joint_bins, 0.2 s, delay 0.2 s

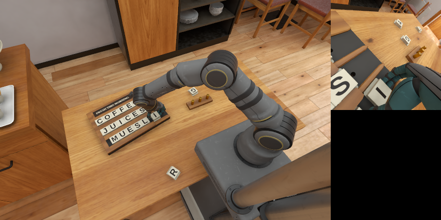R joints -34 49 14 87 145 -63 -35, 413 267 40, -3 23 -97, 19 -95 -23, 48, tips 12 8 105, 20 69 105, 5 69 105. Torso joints 594. Base. Camera -30 415 794, 50 -23 -84, -42 -91 0

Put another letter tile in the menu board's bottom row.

126 134 132 119 126 123 131 150 128 128 128 128 128 128 128 128 128 128 128 128 128
